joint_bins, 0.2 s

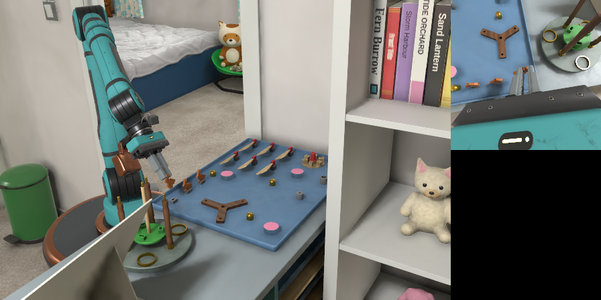R joints 36 -24 136 29 31 123, 470 -234 879, 66 -18 -73, -7 -98 19, 10. Camera 1266 -1148 1494, -49 76 -42, 85 52 -6

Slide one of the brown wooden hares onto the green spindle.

133 132 108 112 141 149 15
